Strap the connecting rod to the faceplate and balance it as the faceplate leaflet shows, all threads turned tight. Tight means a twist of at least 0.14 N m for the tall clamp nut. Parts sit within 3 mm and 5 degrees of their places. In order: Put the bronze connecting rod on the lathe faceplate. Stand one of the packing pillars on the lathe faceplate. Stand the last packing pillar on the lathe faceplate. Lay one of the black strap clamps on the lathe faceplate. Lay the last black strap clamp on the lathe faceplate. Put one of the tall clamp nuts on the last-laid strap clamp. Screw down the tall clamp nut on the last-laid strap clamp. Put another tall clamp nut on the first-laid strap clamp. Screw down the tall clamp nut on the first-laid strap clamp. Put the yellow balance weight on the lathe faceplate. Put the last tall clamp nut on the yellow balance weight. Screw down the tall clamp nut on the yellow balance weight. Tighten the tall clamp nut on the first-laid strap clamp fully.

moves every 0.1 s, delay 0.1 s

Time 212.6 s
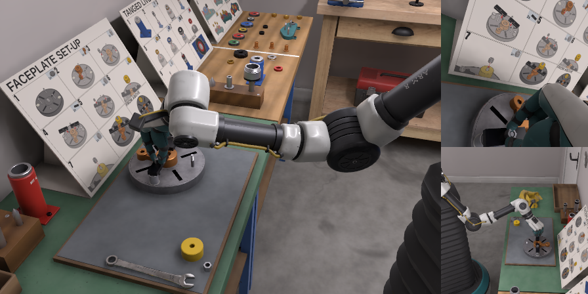C536 R467634429499600500433499574000t511536624i517557625m506545562r490543556l478542551e562606405

R502498499500512499500
R502498498499511499500
R502498498500508499500
hold
hold
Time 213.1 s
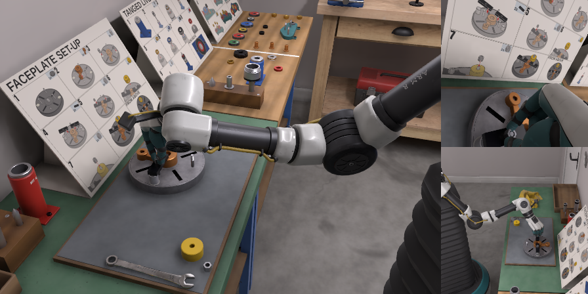C536 R467634429499600500445499584000t512536624i517557625m506545562r490543556l478542551e559606402

Rt518536480i506468483
hold
R501498499500500500500
hold
hold
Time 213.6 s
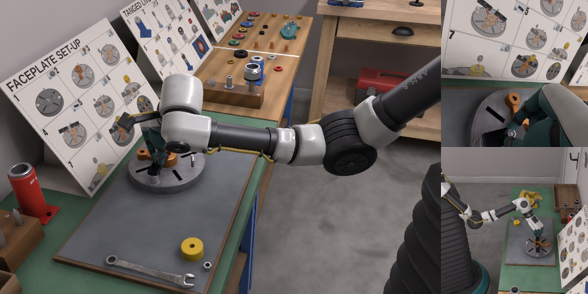C536 R467634429499600501445499583000t513536624i517557626m506545562r490543556l478542551e559606401

hold
Rt512523490i503480491
R502498499t502504499i500496499
R502499498499501500500t500498500i500502500
Rt500496500i499504500
Rt501492500i499507500m500500502r500499501l500499501
Rt502480500i498520499r500499502
